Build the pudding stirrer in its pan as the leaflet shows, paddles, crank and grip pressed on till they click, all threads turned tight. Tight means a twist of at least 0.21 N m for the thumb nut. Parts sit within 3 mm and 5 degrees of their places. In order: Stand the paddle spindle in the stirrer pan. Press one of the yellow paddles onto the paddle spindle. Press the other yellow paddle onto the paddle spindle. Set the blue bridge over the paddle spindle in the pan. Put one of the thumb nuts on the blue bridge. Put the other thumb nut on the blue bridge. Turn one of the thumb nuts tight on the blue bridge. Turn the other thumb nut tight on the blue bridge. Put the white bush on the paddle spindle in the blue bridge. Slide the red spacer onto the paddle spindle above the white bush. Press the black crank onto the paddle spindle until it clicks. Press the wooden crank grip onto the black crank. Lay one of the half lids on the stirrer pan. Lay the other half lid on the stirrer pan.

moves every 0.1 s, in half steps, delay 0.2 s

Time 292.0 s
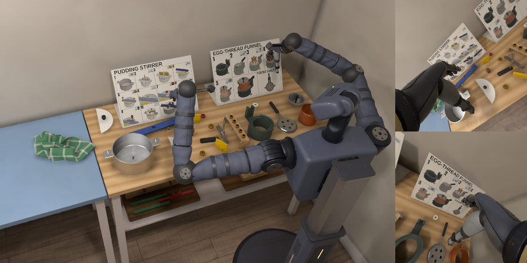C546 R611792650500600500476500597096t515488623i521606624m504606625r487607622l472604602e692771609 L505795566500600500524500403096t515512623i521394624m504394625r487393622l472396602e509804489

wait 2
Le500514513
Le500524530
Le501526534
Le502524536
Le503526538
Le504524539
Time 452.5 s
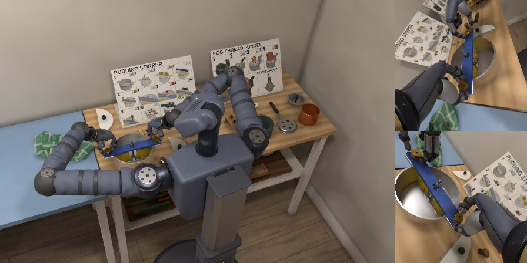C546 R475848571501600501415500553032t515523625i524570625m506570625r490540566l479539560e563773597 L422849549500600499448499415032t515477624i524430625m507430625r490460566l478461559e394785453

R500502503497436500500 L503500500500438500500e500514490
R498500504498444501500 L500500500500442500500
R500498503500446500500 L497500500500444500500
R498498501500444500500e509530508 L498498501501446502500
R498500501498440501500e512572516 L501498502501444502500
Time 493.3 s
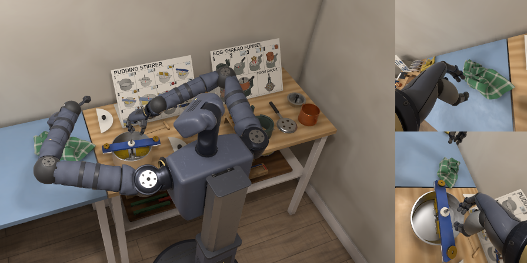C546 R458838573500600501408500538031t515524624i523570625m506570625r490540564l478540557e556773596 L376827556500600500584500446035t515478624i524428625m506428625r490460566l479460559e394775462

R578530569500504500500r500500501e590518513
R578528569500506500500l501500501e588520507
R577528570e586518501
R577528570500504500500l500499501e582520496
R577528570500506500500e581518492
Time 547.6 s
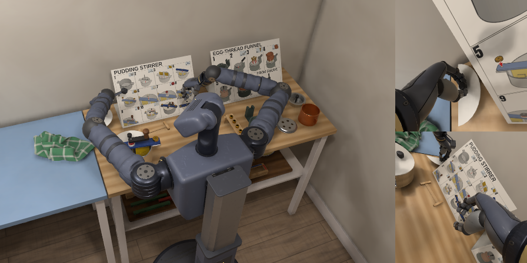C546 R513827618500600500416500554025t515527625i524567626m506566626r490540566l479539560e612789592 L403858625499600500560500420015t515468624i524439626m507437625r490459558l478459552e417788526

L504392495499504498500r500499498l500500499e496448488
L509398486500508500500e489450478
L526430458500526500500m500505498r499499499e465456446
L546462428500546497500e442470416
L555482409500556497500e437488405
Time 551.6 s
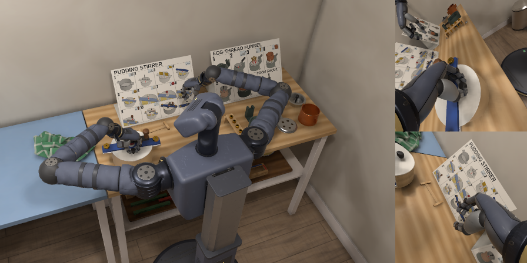C546 R513827618500600500416500554025t515527625i524567626m506566626r490540566l479539560e612789592 L450849551500600501415500447014t516468624i524440625m506438625r490457556l478459551e392789471

Lt501500500i500501500m500501500
Lt500502500i500499500m500498500
Lt500503500i500497500m500497500
Lt500503500i500496500m500496500
hold
Lt500502500i500497500r500502502l501501502
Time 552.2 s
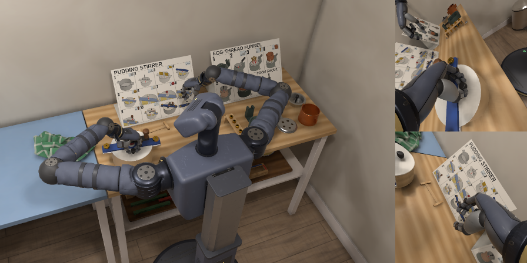C546 R513827618500600500416500554025t515527625i524567626m506566626r490540566l479539560e612789592 L450849551500600501415500447021t516471625i524437625m506435625r490457556l478459551e392789471

Lr500501504l501502505
Lt499501500r501503505l500501504
Lr500501506l500501502
Ll500500502
Lr500499503
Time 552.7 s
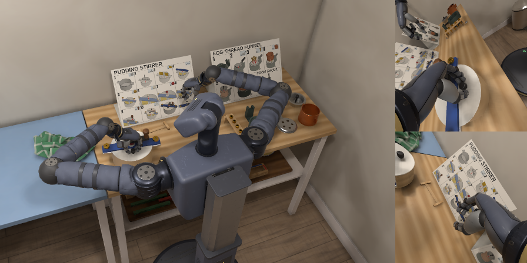C546 R513827618500600500416500554025t515527625i524567626m506566626r490540566l479539560e612789592 L450849551500600501415500447025t515473625i524434625m506433626r490460562l478460555e392789471

Lr500500502
Lr500500502l501500502
hold
L500492500
L500474497500498500500l500500502
L503454490500488500500
L506436478500476500500
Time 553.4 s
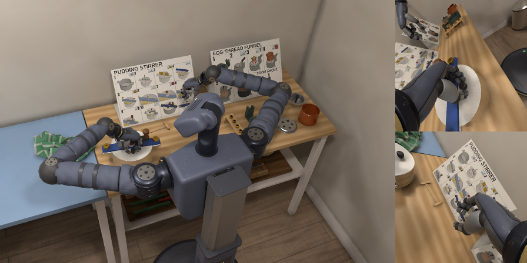C546 R513827618500600500416500554025t515527625i524567626m506566626r490540566l479539560e612789592 L450848551500600500415500447025t515473625i524434625m506433626r490460566l479461558e392789471

L509424468500464500500
L511418462500454500500
L513422458498452501500t500508500i500492500m500492500e505472446
L513428460499454498500t500516500i500484500m500484500
L509440468499460498500t500516500i500484500m500484500
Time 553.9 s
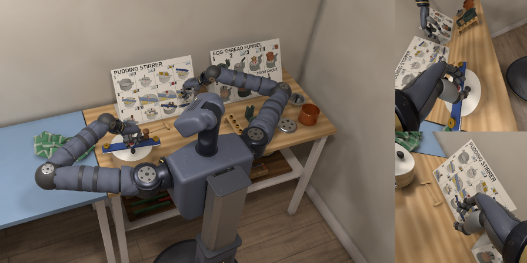C546 R513827618500600500416500554025t515527625i524567626m506566626r490540566l479539560e612789592 L452828544500600501436501423025t515473625i524433625m506433626r490460566l478461560e393782458

R500500500 L506456478497472500500
L505474486497484500500
hold
L500500500500498500500i500499500
hold
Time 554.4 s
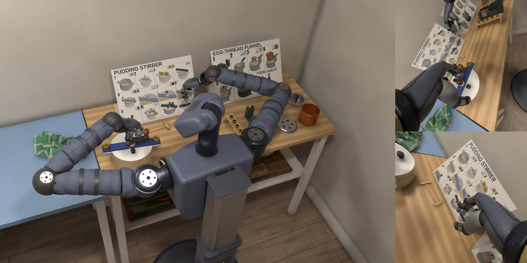C546 R513827618500600500416500554025t515527625i524567626m506566626r490540566l479539560e612789592 L455816537500600500460500409059t515490625i524416626m506416626r490460566l478461560e394780453

hold
hold
hold
hold
hold
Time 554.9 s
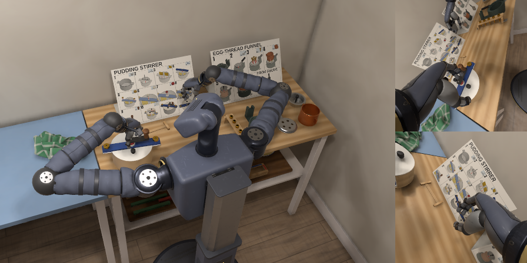C546 R513827618500600500416500554025t515527625i524567626m506566626r490540566l479539560e612789592 L454816537500600500460500408060t515490625i524416626m506416626r490460566l478461560e394780453

hold
hold
hold
hold
hold
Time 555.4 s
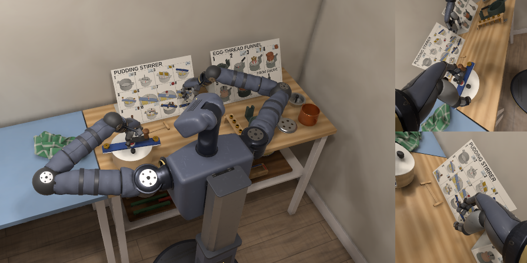C546 R513827618500600500416500554025t515527625i524567626m506566626r490540566l479539560e612789592 L454816537500600500460500408060t515490625i524416626m506416626r490460566l478461560e394780453

done
